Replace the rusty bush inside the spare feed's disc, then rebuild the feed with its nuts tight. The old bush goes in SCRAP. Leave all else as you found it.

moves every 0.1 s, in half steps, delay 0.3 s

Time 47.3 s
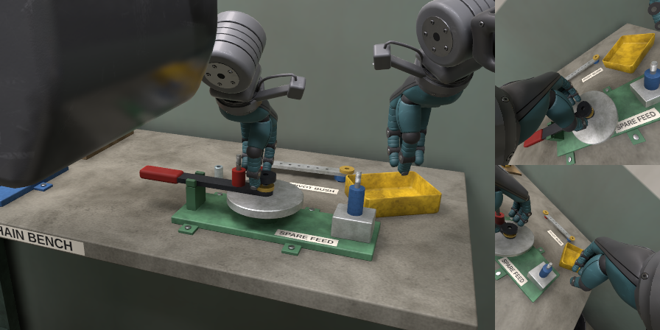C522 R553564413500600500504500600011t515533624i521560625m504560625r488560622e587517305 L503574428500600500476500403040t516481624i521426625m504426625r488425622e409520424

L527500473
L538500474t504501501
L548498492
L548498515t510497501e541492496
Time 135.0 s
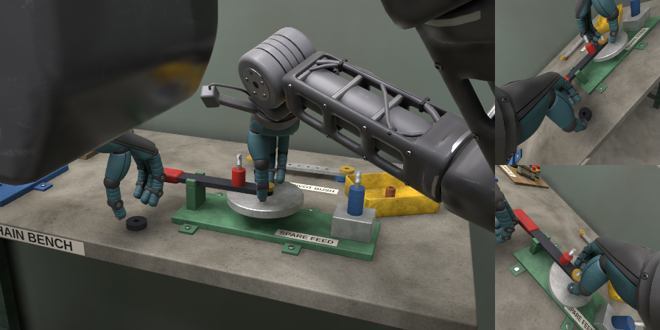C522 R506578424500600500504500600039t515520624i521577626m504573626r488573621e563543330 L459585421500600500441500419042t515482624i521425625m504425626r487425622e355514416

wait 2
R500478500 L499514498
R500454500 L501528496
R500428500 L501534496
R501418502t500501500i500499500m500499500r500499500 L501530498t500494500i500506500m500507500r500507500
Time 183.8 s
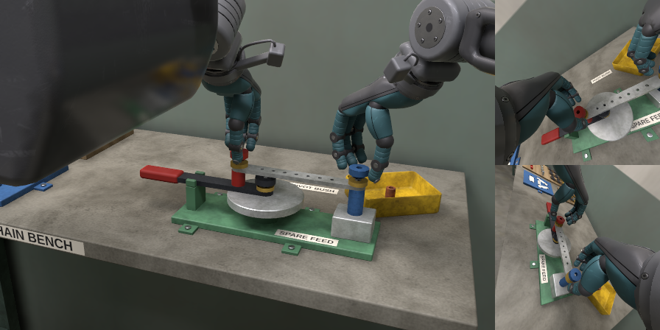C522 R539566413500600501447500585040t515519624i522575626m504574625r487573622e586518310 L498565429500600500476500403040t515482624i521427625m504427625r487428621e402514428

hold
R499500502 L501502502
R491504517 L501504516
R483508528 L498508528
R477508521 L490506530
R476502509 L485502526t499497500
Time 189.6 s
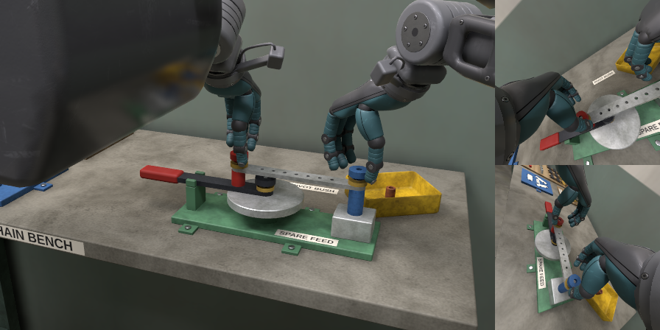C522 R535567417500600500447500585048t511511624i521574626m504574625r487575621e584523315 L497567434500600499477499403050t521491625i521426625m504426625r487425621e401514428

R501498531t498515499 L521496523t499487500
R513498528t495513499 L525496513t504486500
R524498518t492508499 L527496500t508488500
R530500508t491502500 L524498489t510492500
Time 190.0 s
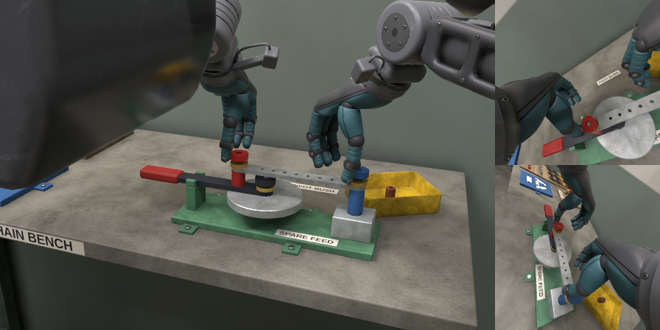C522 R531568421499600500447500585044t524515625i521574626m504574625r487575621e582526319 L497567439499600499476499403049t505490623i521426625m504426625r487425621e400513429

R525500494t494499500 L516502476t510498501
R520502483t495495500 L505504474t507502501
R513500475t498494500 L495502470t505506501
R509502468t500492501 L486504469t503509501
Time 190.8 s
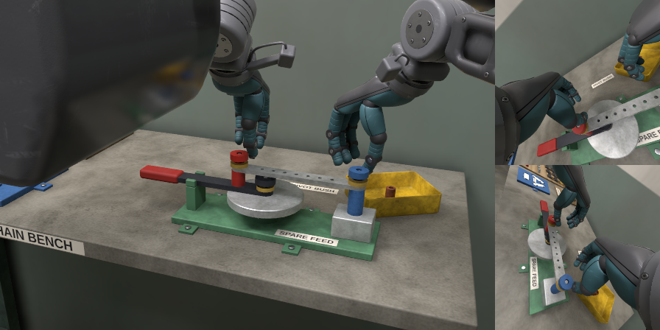C522 R539567420500600501447500585034t510525623i521574626m504574625r487575621e583523316 L501566434500600500477500403030t523470623i521426625m504426625r487425621e404514428

Rt501502500 Lt495501500
Lt499497500
Lt501495500
hold
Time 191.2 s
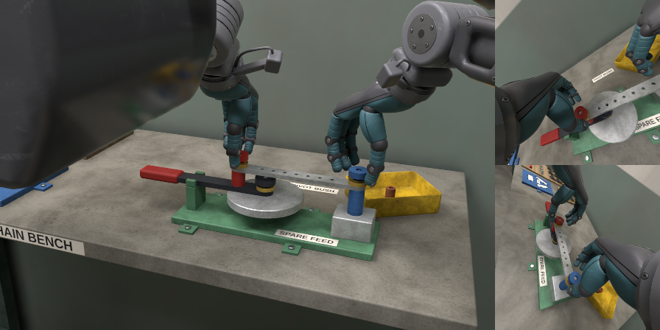C522 R537567416500600500447500585043t515516625i521574626m504574625r487575621e585521312 L497567431500600500477500403045t515486625i521426625m504426625r487425621e402515428

R499500502
R497500509t500502500 L503500510e503490503
R489502514 L503500516t501497499
R483500512t501503499 L494500523
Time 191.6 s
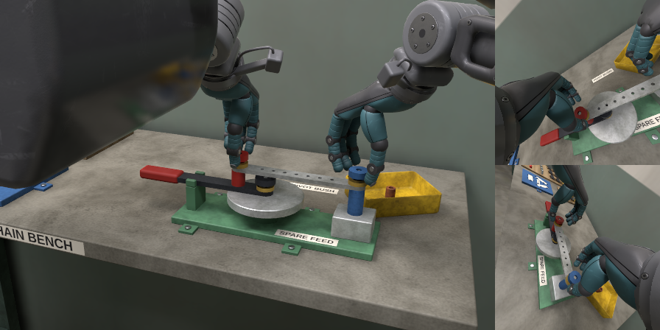C522 R538567415500600500447500585041t515518625i521574626m504574625r487575621e585521312 L497567431500600500476500403042t515483625i521426625m504426625r487425621e402515428

R477500507t501506499 L486500523t501493499
R472500511t502509499 L485498527t500490499
R472500519t503512499 L491498534t499487499
R479498527t502514499 L503498537t500485499
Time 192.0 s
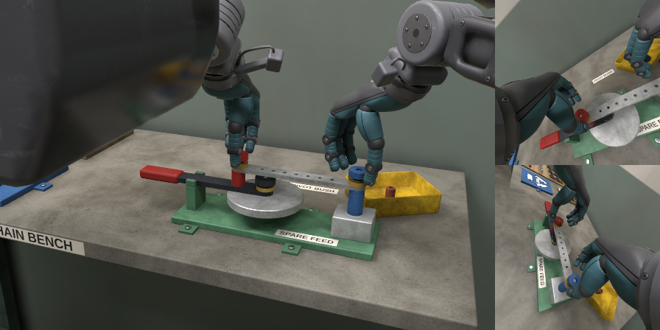C522 R537568417500600500447500585046t514513625i521574626m504574625r487575621e584522314 L498567433500600500476499403047t515488624i521426625m504426625r487425621e401514428

R491498534t499516499 L515498535t503484499
R506498534t495514498 L526496524t506485499
R516498524t495508499 L530498510t506491499
R518500511t497502499 L524500495t502501500
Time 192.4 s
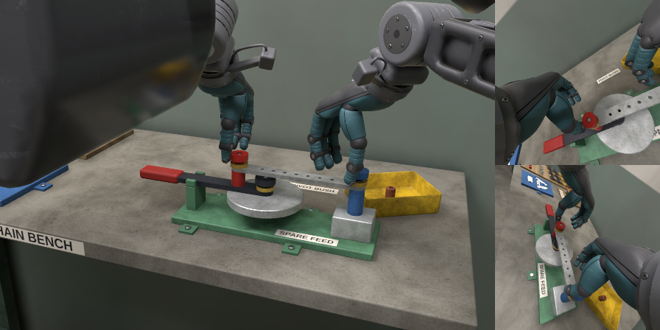C522 R531568419500600500447500585041t520518624i521574626m504574625r487575621e582525317 L495568438499600500476499403043t510483624i521426625m504426625r487425621e399513428

R522502504t498498501 L517502487t500507501
R524500495t500493501 L511500480t499508501
R521500485t500492502 L505500475t499507501
R513502475t501490501 L495502470t499508501
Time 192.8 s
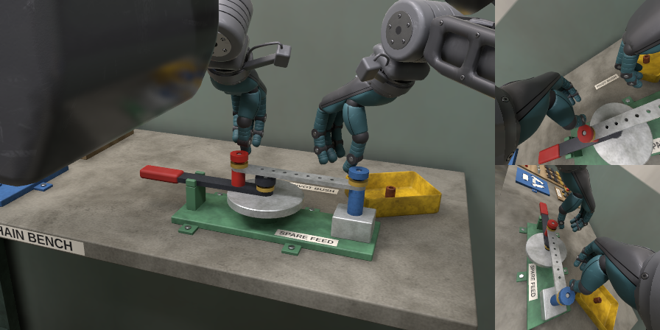C522 R534568424500600500447500585031t515528623i521574626m504574625r487575621e581526321 L501567439499600500476500403033t516473623i521426625m504426625r487425621e403513428

R505504469t501491501 L484506469t498510501e492500500
R495504470t503491501 L476508476t496513501
R484504474t505492501 L468508485t493515502
R474502483 L466508498t490515501
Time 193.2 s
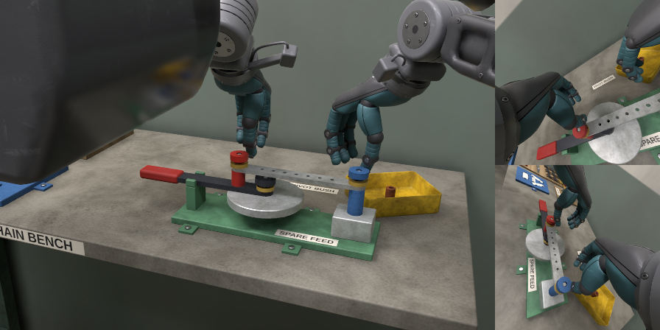C522 R538567422500600501447500585035t512523624i521574626m504574625r487575621e582524318 L502566436500600500477500403032t519473623i521426625m504426625r487425621e405514428

R469502493t506499500 L468506512t487511500
R468500505t506503500 L478502525t488502499
R474500516t506506500 L490500530t492495500
R480498525t504510500 L501500531t497492500
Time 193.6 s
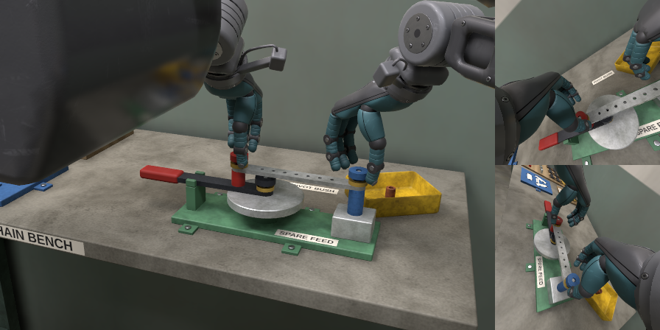C522 R536568417500600500447500585047t512512625i521574626m504574625r487575621e584523314 L498567433500600500477500403049t519490625i521426625m504426625r487425621e402514428

R488498531t501514499 L512500526t501491500
R501498531t497516499 L520498519t504491500
R513498528t494514499 L526498509t506492500
R524498518t491508499 L527498498t508492500
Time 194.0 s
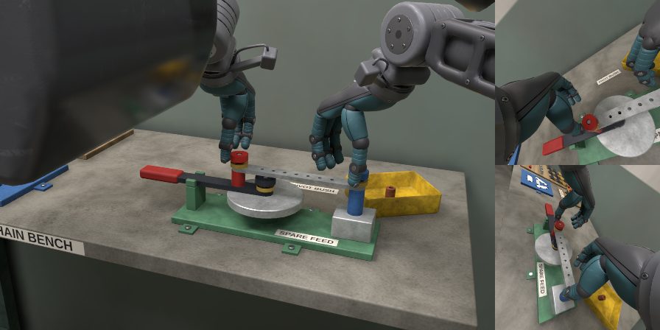C522 R532568419500600500447500585050t522509625i521574626m504574625r487575621e582525317 L496568439499600500477500403047t507488624i521426625m504426625r487425621e399514428

R529500506t491502500 L524500484t509495500
R525500492t495497500 L515502474t508499501e516500499
R518502484t497494501 L504504472t506502501e508500500
R512502478t499493501 L495504470t504506501e500502500
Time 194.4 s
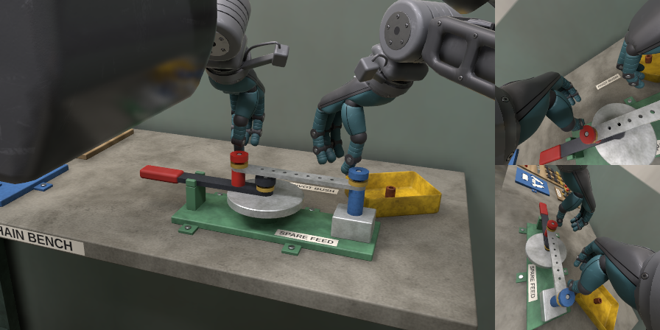C522 R534568424500600500447500585032t517527623i521574626m504574625r487575621e581526321 L500567440500600500476500403037t511477624i521426625m504426625r487425621e403513428

R506502471t501491501 L486502473t500507501
R495504470t503490501 L477504478t497509501
R486504475t504491501 L471504488t494511501
R474502483t506494501 L469506501t491511501
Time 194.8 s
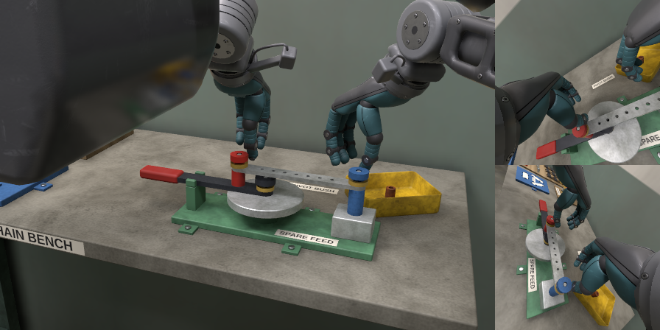C522 R538568421500600501447500585033t511526623i521574626m504574625r487575621e582524318 L502567436500600500477500403032t521473624i521426625m504426625r487425621e405514428

R469500493t508497501 L471504513t488509501
R468500505t508501501 L473504523
R470500517t507505500 L482502530t486498499
R476500526t505509500 L494502535t484492499
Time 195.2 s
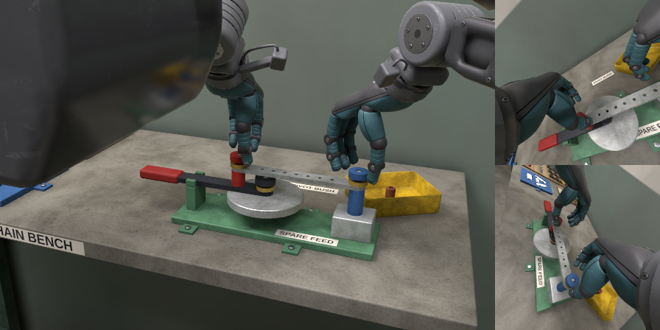C522 R537568417500600500447500585046t511513624i521574626m504574625r487575621e583523314 L499567433500600500476500403044t525485625i521426625m504426625r487425621e402514428

R484500530t503514499 L503500537t484486498
R495498533t499517499 L510498533t485479498
R506496534t496519499 L513498529t488473498
R516494531t494521498 L516496524t491469498
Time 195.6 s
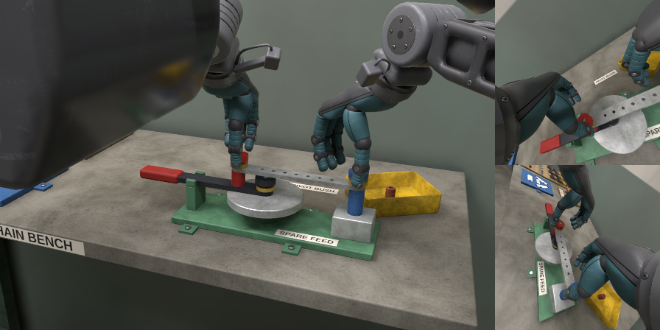C522 R533568418500600499447501585052t519507625i521574626m504574625r487575621e582525317 L497568436500600499476499403058t521498624i521426625m504426625r487425621e400514428

R525494526t492523498 L517494520t495465497
R529494519t489525498 L512494511t499462496e511494501
R531492512t485526497 L507494504t503459495
R526492505t482525497 L498494501t507459494
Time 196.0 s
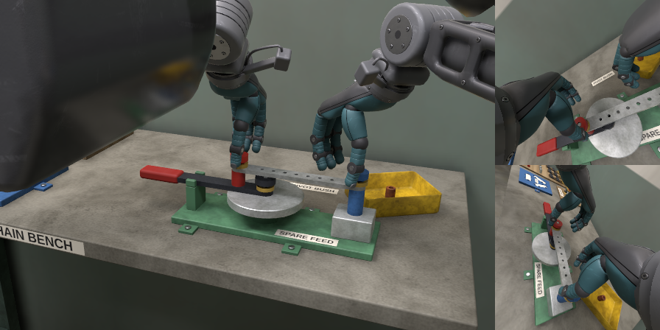C522 R533569421500600498447501585051t529508624i521574626m504574625r487575621e581526320 L500568436499600498476498403060t507500623i521426625m504426625r487425621e403514428

R523492499t480523497 L491494498t510460493
R514492498t478519497 L485494498t511464493
R506492498t477515496 L484494501t510468493
R497492505t476511496 L490494507t508474493
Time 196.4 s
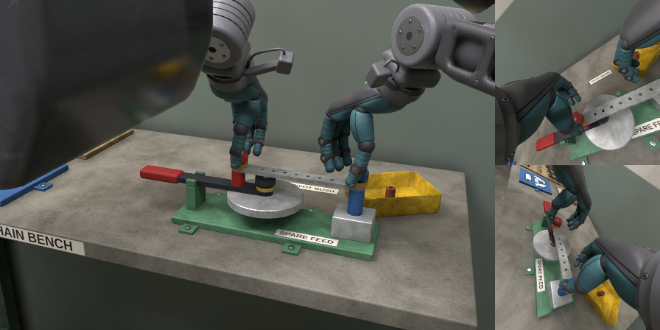C522 R535569418499600499447501585038t532521624i521574626m504574625r487575621e582524317 L500568432499600498476498403045t505485623i521426625m504426625r487425621e405514428

R491492513t476508496 Lt506479494
R488492522t478506496 Lt505483495
R488492529t480506496 Lt504485495
R493492538t482508496i501498499 Lt504487496
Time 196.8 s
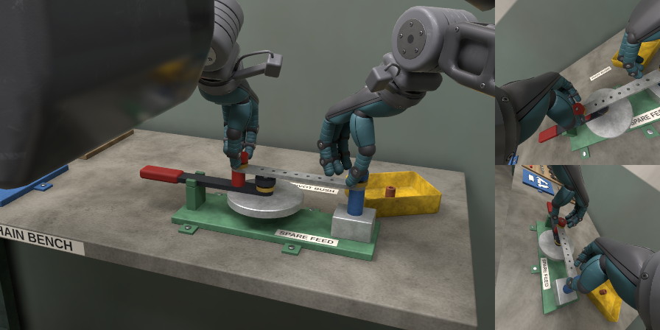C522 R534569415499600499447500585032t521528623i521575626m504574625r487575621e583523314 L497568429499600499476499403030t514471623i521426625m504426625r487425621e402515428

R498492542t484511496 Lt503489497
R509490545 Lt503490497
R522490544 Lt503492498
R532490538t483520495 Lt502494498
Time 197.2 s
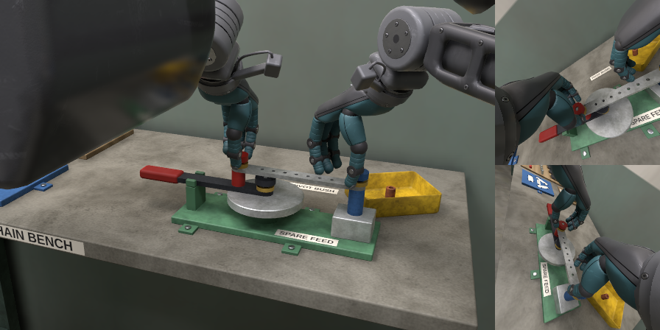C522 R531569417499600498448501585044t514515624i521574625m504574625r487575621e582526317 L497568429499600499476499403030t515471623i521426625m504426625r487425621e402515428

R537490533t480523495 Lt502495499
R542490523t477524494 Lt502497499
R544490516t475525494 Lt501498499
R543492506t474524494 Lt500499500
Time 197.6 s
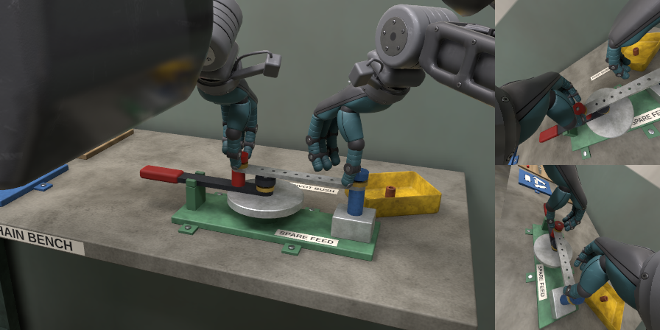C522 R531569420499600498448501586047t522512625i521574625m504574625r487575621e581527320 L496568429499600499476499403032t516472623i521426625m504426625r487425621e402515428

R540492501t474520494 L508494512t499500500
R536490493t473515494 Lt499500500
R529490491t473509495 Lt499500500
R527490498t473503496 Lt498500500
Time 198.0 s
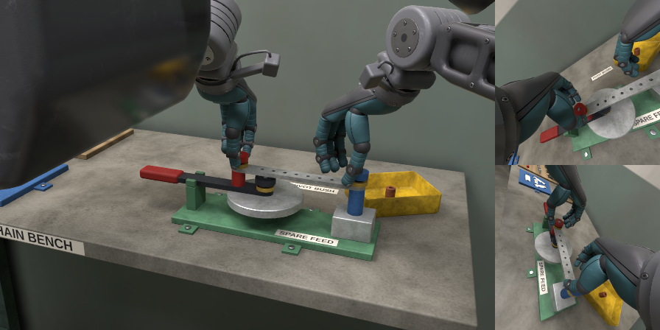C522 R534569417498600499448500586034t526525624i521574625m504574625r487575621e582525317 L496568430499600499476499403035t517475624i521426625m504426625r487425621e402515428

R525492505t473497497i500498500 Lt498500500
Rt473493498i501495500 Lt498500500
Rt472490498i501494500 Lt498500500
Rt473489498i501493500 Lt498500500
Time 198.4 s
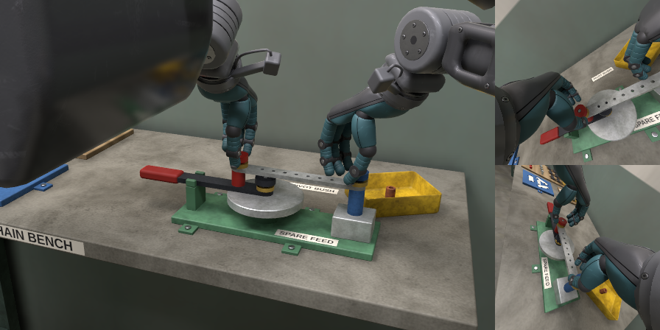C522 R535569414499600499448500585025t522536622i520578625m504574625r487575621e584522312 L496568431499600500477500403038t517478624i521426625m504426625r487425621e402515428

Rt473489498i500499500
Rt474488497
Rt486496497 L508498506t499500500
Rt513498503i500501500 L503498503
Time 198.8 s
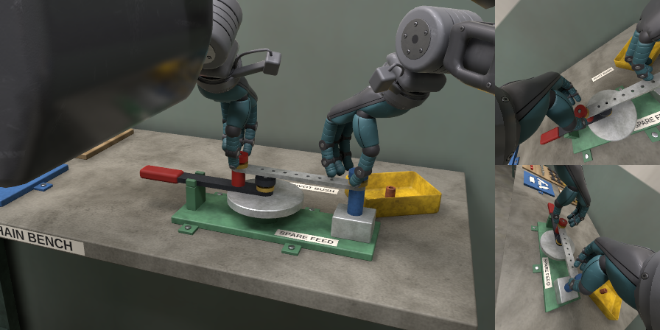C522 R535569414499600499447500585034t515524623i521573625m504574625r487575621e584522312 L497568431499600500477500403039t515479624i521426625m504426625r487425621e402515428

Rt519501504
R501498502t518502503 Lt501497500
hold
Rt504501500 Lt502496499
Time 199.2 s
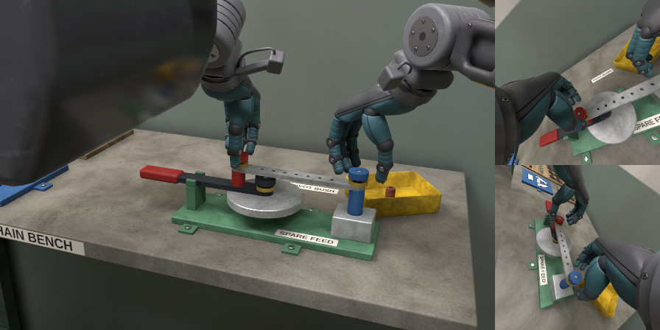C522 R538568415500600500447500585042t501517622i521574625m504574625r487575621e584522312 L498567431499600500476500403041t513482625i521426625m504426625r487425621e402515428

Rt502501500
R502500499 L500500500t502496499
R505498494 L498498494
R505496490t501500500i500491500m500491500r500492500 L499496490t501499500i500507500m500508500r500508500
Ri500488500m500488500r500488500 L500498492i500511500m500512500r500512500
